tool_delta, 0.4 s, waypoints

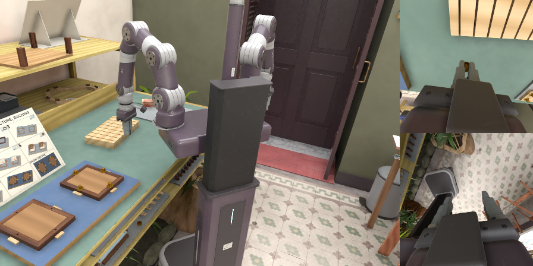R 365 614 1514, 0 100 1, 90 -1 43, 71. L -308 694 1306, 2 100 0, 40 -1 92, 11. Base. Camera 786, 3 46 89, 100 -6 0

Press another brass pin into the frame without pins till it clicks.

R500500500500500500500 L514351494501500500489 B500500500
